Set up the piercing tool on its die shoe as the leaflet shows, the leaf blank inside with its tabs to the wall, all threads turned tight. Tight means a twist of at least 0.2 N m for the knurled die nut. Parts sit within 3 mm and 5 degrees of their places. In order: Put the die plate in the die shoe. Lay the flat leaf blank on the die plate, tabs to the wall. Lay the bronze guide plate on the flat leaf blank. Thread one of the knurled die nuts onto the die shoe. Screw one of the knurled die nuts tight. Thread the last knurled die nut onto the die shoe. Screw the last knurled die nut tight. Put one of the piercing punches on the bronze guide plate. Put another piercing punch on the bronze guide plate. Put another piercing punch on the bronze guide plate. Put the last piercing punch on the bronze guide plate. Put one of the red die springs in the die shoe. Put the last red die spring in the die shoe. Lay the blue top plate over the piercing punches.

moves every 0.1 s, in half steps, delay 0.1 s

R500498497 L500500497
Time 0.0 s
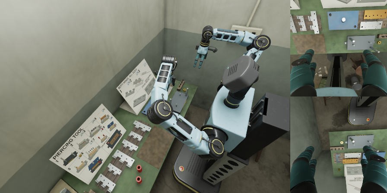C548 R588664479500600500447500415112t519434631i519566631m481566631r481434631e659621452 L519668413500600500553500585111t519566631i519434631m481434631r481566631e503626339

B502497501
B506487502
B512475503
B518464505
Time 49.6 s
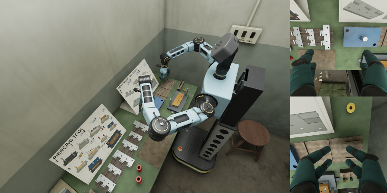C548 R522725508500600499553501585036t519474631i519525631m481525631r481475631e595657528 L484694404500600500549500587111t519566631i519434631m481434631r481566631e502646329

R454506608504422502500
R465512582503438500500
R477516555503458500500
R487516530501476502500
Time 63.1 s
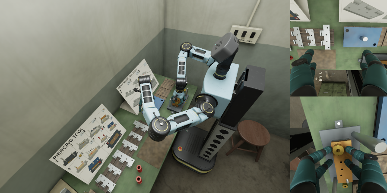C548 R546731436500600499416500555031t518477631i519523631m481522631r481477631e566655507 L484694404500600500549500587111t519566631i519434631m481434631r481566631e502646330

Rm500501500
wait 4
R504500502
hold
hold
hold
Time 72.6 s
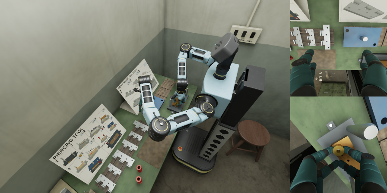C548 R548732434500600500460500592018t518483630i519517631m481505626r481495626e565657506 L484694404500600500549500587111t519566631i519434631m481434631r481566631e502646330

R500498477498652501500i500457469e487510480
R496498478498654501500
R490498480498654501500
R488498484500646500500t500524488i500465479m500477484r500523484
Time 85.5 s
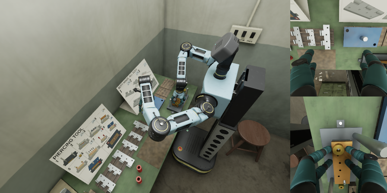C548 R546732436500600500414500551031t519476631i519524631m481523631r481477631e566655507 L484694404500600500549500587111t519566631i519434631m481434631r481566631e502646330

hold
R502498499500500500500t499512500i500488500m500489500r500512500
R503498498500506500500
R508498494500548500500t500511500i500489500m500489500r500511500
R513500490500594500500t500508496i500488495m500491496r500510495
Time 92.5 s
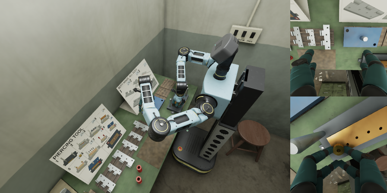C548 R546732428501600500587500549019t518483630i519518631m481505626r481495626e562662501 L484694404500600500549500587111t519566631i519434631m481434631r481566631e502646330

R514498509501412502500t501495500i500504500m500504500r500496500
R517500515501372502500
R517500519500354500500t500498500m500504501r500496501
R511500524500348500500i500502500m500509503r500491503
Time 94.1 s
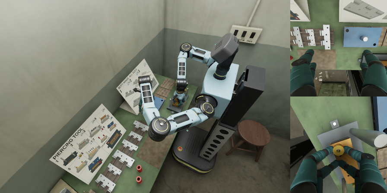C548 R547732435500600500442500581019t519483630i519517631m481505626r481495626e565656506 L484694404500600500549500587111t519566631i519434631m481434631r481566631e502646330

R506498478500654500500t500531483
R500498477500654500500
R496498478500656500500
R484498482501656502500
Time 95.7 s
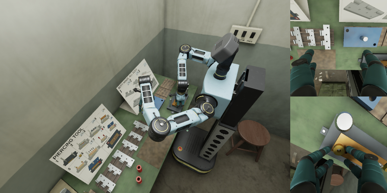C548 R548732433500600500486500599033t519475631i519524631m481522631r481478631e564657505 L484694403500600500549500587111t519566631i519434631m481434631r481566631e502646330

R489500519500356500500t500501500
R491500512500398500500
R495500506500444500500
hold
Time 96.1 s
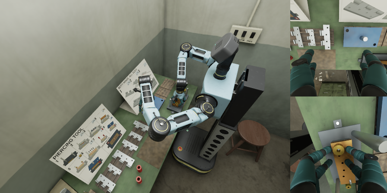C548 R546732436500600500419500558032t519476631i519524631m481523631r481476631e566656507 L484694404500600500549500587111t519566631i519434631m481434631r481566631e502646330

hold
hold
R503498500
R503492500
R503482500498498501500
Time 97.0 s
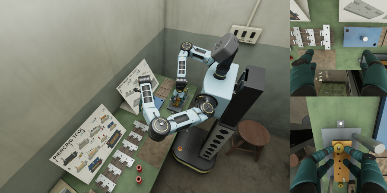C548 R546730436500600500414500550020t519482631i519519631m481516631r481483631e566654507 L484694404500600500549500587111t519566631i519434631m481434631r481566631e502646330

R503500500500502500500t500507498i500489496m500492497r500507497
Rt500507497
R503502500500504500500t500509497i500488496m500493497r500506497
R503508500500504500500
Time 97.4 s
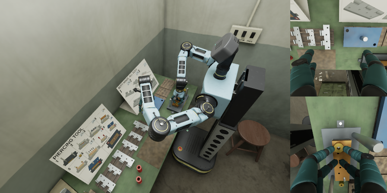C548 R546729436500600500414500552017t519484631i519517631m481508630r481492630e566654507 L484694404500600500549500587111t519566631i519434631m481434631r481566631e502646330

R503514500500506500500i500491497
R503520500500508500500t500505499i500492497m500495498r500505498
R504524499502516499500t500506498i500491496m500494497r500506497
R506526498502532499500i500489496m500493497r500507497e493510490
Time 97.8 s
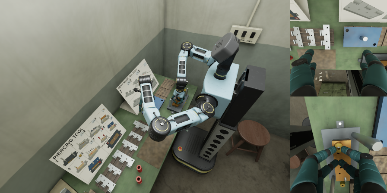C548 R546729436499600499416500554009t518488630i519513630m481506629r481493629e566654508 L485694404500600500549500587111t519566631i519434631m481434631r481566631e502646330

R508526497502552499500t501507498i500488496m500492496r500508496e491512489
R511526494502572496500t501508498i500486496m500491496r500509496e491510492
R511526491502588496500i500485495m500490495r500510495e489518489
R510526490502596496500t502509497i500484494m500489494r500511494e487522487
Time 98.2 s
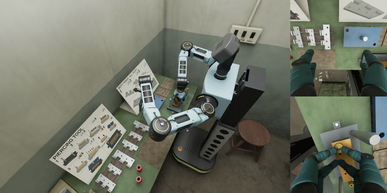C548 R547729435498600498431500573009t516489629i519513629m481505629r481494629e566654507 L485694404500600500549500587111t519566631i519434631m481434631r481566631e502646330

R510526490504596495500t502510497i500483494m500488494r500512494e486524485
R510526490502592493500i500482493m500487493r500513493e486520485
R510526493502574493500t503512496i500480492m500486492r500514492
R508526497501548494500i500479491m500485491r500516491
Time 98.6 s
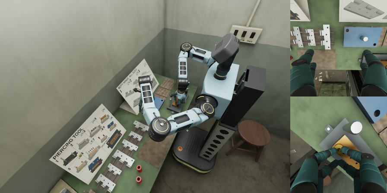C548 R547729433497600499476500597009t516489629i519513629m481505628r481494628e565656506 L484694403500600500549500587111t519566631i519434631m481434631r481566631e502646330

Rt503513495i500478491m500484491
Rt503513495i500477490m500483490r500517490
Rt503514494i500476489m500482489r500519489
Rt503515493i500475488m500481488
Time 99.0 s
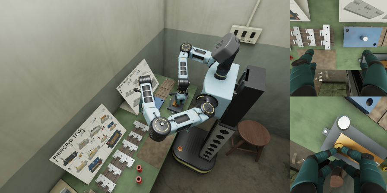C548 R548729432497600499495500600008t516489629i519513629m481505628r481494628e564656505 L485694403500600500549500587111t519566631i519434631m481434631r481566631e502646330

R504524502t503516493i500474487m500480487r500521487
R504514502i500473487m500479487
R505502504500502493500t502517493
R505498504501496494500t502511496i500480492m500487493r500513493
R505496504501488494500t502499500i500497499m500505500r500496500
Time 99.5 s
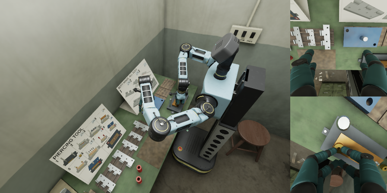C548 R548729432498600500495500600008t516489629i519513629m481505628r481494628e564656505 L484694404500600500549500587111t519566631i519434631m481434631r481566631e502646330

R505496504500482497500t502489502i500510502m500517503r500484503
R504498505499478498500t501487502i500512502m500518503r500483503
R504506505500480500500t501489502i500512502
R502514503500484500500t501496500i500506501
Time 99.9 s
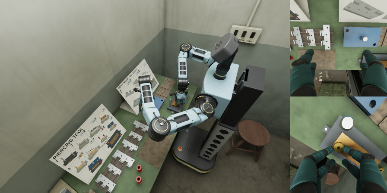C548 R548729433500600500485500599026t518478631i519520631m481518631r481481631e565656505 L484694404500600500549500587111t519566631i519434631m481434631r481566631e502646330

R501518502i500502500
R501518502t500507500i500493500m500494500r500506500
Rt500512500i500487500m500488500r500512500
Rt500512500
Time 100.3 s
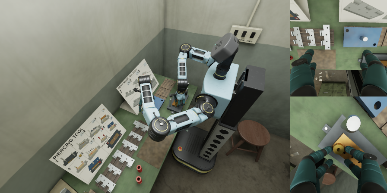C548 R548732433500600500479500598025t518479631i519521631m481520631r481480631e564657505 L484694404500600500549500587111t519566631i519434631m481434631r481566631e502646330

Rt500507497i500487495m500488495r500512495
Rt500518490i500470483m500475485r500524485
Rt500528482i500457468m500466473r500534473
R503502500500504500500t500529483m500471477r500529477
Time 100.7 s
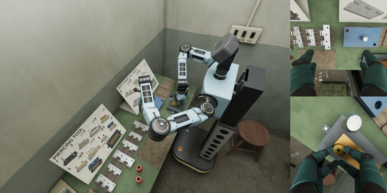C548 R548732433500600500479500598019t518482631i519517631m481505627r481495627e564657505 L484694404500600500549500587111t519566631i519434631m481434631r481566631e502646330

R505500496500522500500t500532482i500456468m500470477r500530477
R504500492500548500500t500531483i500457469
R503500488500578500500
R501500484500600500500
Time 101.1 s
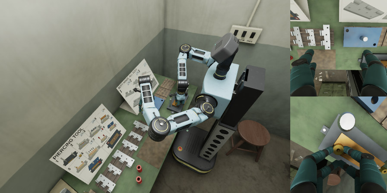C548 R548732433500600500495500600018t518483630i519517631m481505626r481495626e564657505 L484694404500600500549500587111t519566631i519434631m481434631r481566631e502646330

R497500482500614500500
R492498483500618500500
R486500488500608500500
R481498495500590503500
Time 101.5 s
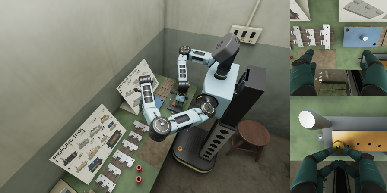C548 R549732429501600500555500584013t517485629i519514630m481505626r481495626e562660503 L485693403500600500549500587111t519566631i519434631m481434631r481566631e502646330

R482498503500558503500
R484498509
hold
R487498515501504502500
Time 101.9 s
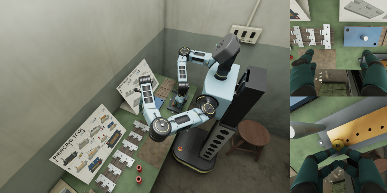C548 R549732427501600499578500562007t517489628i519511629m481505626r481495626e562662501 L485694403500600500549500587111t519566631i519434631m481434631r481566631e502646330

hold
hold
Rt501513494i500479488m500483490r500516490
Rt500499500i500499500m500501500r500501500
Rt500498500i500502500m500502500r500498500
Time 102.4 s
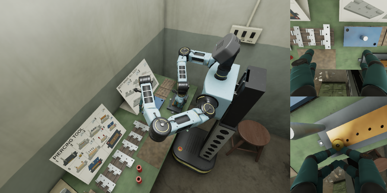C548 R549732427501600499579500562007t516488628i519511629m481505626r481495626e562662501 L485694403500600500549500587111t519566631i519434631m481434631r481566631e502646330

Rt501497500i500503500m500504500r500496500
Rt501494500i500506499m500509501r500490501
Rt502493501i500506500m500512503r500488503
Rt503493501i500506500m500512503r500488503
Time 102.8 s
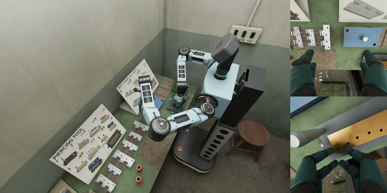C548 R547732428500600499579500561022t516481630i519519631m481510627r481491627e562661502 L484694404500600500549500587111t519566631i519434631m481434631r481566631e502646330

Ri500504501m500509503r500491503
R504492499t501499501i500502501m500506502r500494502
R503482500
R502466506t500502500i500499500r500498501
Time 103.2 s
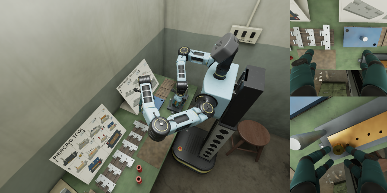C548 R547732429500600500579500561033t519475631i519524631m481521630r481479630e562661502 L484694404500600500549500587111t519566631i519434631m481434631r481566631e502646330

R504450515t500501500
R505442536m500501500
R508442570
R508446600e576466583
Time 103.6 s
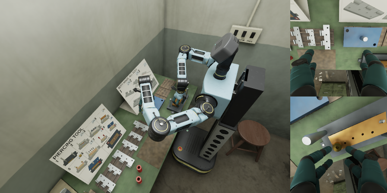C548 R547725431500600500579500561031t518476631i519524631m481523631r481477631e564658504 L484694404500600500549500587111t519566631i519434631m481434631r481566631e502646330

R510452621e598470592
R511456633
R510458636
R512458637
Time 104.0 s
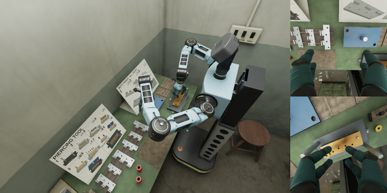C548 R548717449500600499579501561031t518476631i519524631m481524631r481477631e578653519 L484694404500600500549500587111t519566631i519434631m481434631r481566631e502646330

R512460637
R512466634
R510472626
R509484604
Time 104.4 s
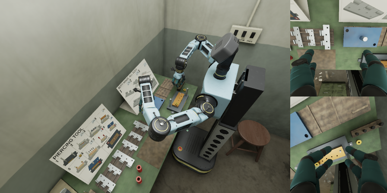C548 R549710471500600499579501561031t518476631i519524631m481524631r481477631e600652529 L484694404500600500549500587111t519566631i519434631m481434631r481566631e502646329

R507498575
R506506544
R503508520
hold
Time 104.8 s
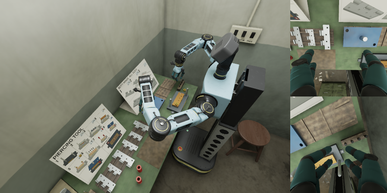C548 R550708485500600499579501561031t518476631i519524631m481524631r481477631e611654532 L485694404500600500549500587111t519566631i519434631m481434631r481566631e502646330

hold
hold
R503498500
R503492500e500486500 L502492499e498492501
R502480499e500474500 L502480499e498480501
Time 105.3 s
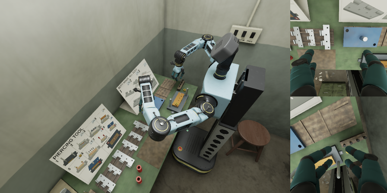C548 R550709486500600500579500561031t518476631i519524631m481524631r481477631e612654532 L484694404500600500549500587111t519566631i519434631m481434631r481566631e502646330

R502464499e499460498 L502464499e498464501
R502448499e499450498 L502448499e500452503
R502438499e500446500 L503438500e500446503
R502436499e500444500 L503436500e500446503
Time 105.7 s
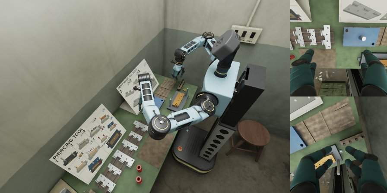C548 R550704486500600500579500561031t518476631i519524631m481524631r481477631e612648532 L484689404500600500549500587111t519566631i519434631m481434631r481566631e502641330

R502442499e500450500 L503442500e500448503
R502452499e500454500 L502452499e498454501
R502454499e500454500 L502454499e498454501
R502454499e500454500 L502454499e498454501
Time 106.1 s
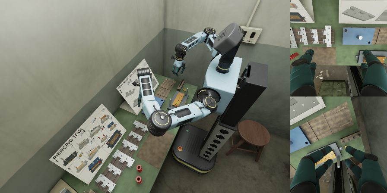C548 R550694486500600500579500561031t518476631i519524631m481524631r481477631e612640532 L484679404500600500549500587111t519566631i519434631m481434631r481566631e502633330

R503454500e500454500 L503454498e498454501
R503450500e500452500 L503450498e498450501
R503446500e500448500 L503446498e498446501
R502444499e498444501 L502442499e500444503
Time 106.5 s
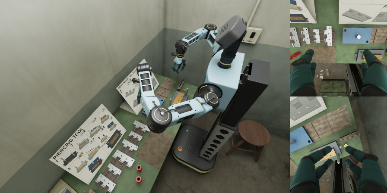C548 R550687487500600500579500561031t518476631i519524631m481524631r481477631e612632532 L484672404500600500549500587111t519566631i519434631m481434631r481566631e502625330

R502446499e497446500 L502444499e500446503
R502450499e497450500 L503448500e500450503
R502456499e500454500 L503456500e498454501
R502468499e498460501 L503468500e498458501
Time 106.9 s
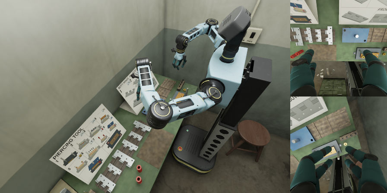C548 R550678486500600500579500561031t518476631i519524631m481524631r481477631e612623532 L484662404500600500549500587111t519566631i519434631m481434631r481566631e502616330

hold
R503492498
hold
hold
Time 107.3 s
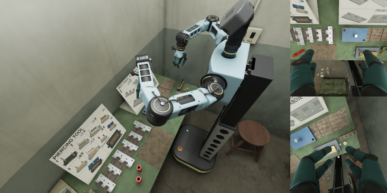C548 R550674486500600500579500561031t518476631i519524631m481524631r481477631e612618532 L485659404500600500549500587111t519566631i519434631m481434631r481566631e502611330

hold
R504506499500510500500t500498500i500502500m500502500r500497500
R509518498500522500500
R515538496500544500500t500498500m500502500
R521554494500562500500 L502498499
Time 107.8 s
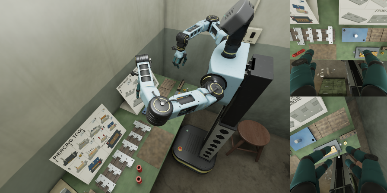C548 R551675486500600500582500558033t518475631i519525631m481525631r481475631e612618532 L484659404500600500549500587111t519566631i519434631m481434631r481566631e502611330

R527570492500580500500i500501500
R530578490500590500500
R531582491501594502500
R531582491501596502500e510530500
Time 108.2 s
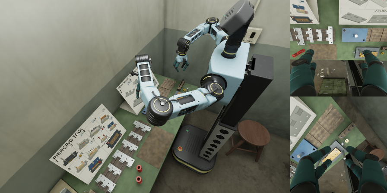C548 R554686485500600500598500520035t518474631i519526631m481526631r481474631e614622532 L484659404500600500549500587111t519566631i519434631m481434631r481566631e502611330

R531582491500596500500e506528498
R531582489500596500500e508530501
R531584489500596500500e504532499
R533584490500596500500
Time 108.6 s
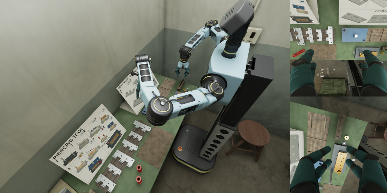C548 R559700484500600500594500466036t518474631i519526631m481526631r481474631e615627532 L484658404500600500549500587111t519566631i519434631m481434631r481566631e502610330

R531586491500596500500
R531586491500596500500
R528586491501590502500
R526580491501580502500
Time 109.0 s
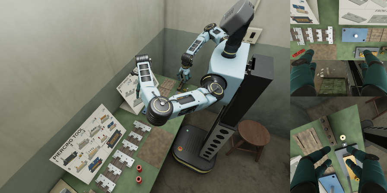C548 R564714483500600500562500422036t518474631i519526631m481526631r481474631e616634532 L484659404500600500549500587111t519566631i519434631m481434631r481566631e502611330

R520566493500558503500
R512548496498536501500
R509526498
hold
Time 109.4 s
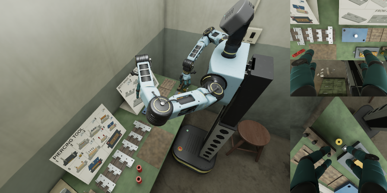C548 R567726481500600500529500404036t518474631i519526631m481526631r481474631e616640531 L484659404500600500549500587111t519566631i519434631m481434631r481566631e502611330

hold
R502500499
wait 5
R499498498
hold
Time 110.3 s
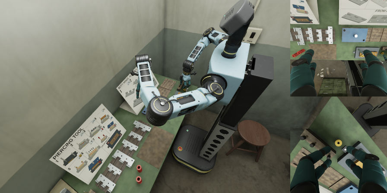C548 R567728481500600499526500403036t518474631i519526631m481526631r481474631e617641531 L484659404500600500549500587111t519566631i519434631m481434631r481566631e502611330

hold
hold
R508506501
R514516502
R525532506e507502500
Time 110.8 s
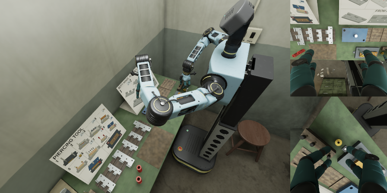C548 R567728481500600500526500403036t518474631i519526631m481526631r481474631e616641531 L484659404500600500549500587111t519566631i519434631m481434631r481566631e502611330

R534546509503500500500
R537552509
R534554509
R526552505
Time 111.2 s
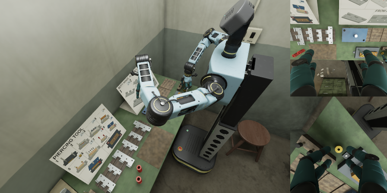C548 R571734483500600500526500403036t518474631i519526631m481526631r481474631e618642530 L484659404500600500549500587111t519566631i519434631m481434631r481566631e502611330

R515548503
R510540500
R503532500
R502520499
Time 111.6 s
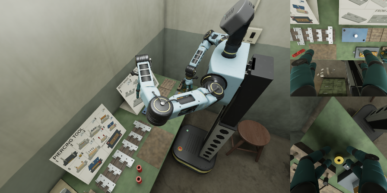C548 R575743484500600501526501403036t518474631i519526631m481526631r481474631e618645529 L484658404500600500549500587111t519566631i519434631m481434631r481566631e502611330

hold
hold
hold
Rt500506500i500494500m500494500r500506500
Rt500503499i500495499m500495499r500505499
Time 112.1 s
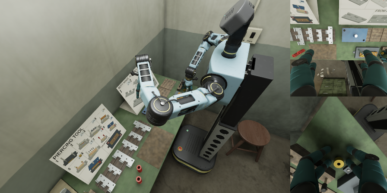C548 R575745483500600501526501403036t518474631i519526631m481526631r481474631e617646529 L484659404500600500549500587111t519566631i519434631m481434631r481566631e502611330

Rt500513496i500480493m500480493r500521493
Rt500505500i500495500m500495500r500505500
Rt500502501i500498501m500502501r500498501
Rt500500502i500502503
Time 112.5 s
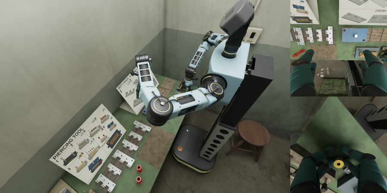C548 R575745484500600501526501403013t518484629i519513628m481519630r481481630e617646529 L484659404500600500549500587111t519566631i519434631m481434631r481566631e502611330

Rt500506498i500490497m500487496r500513496
Rt500520491i500471485m500468485r500532484
Rt500528483i500460471m500456471r500544470
Rt500520489i500472480m500461475r500540475
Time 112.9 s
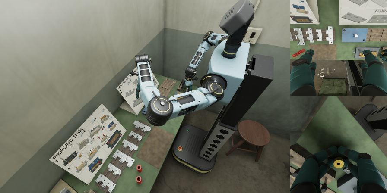C548 R575745484500600501526501403000t518492627i519503626m481518630r481482630e617646529 L484659404500600500549500587111t519566631i519434631m481434631r481566631e502611330

R502496499t500511494i500484489m500467482r500533482
R502486499t500504498i500492496m500476489r500525489
R502472499500498500500t500498501i500501500m500485494r500516494
R495448496500484500500t500492503i500510504m500494498r500506498
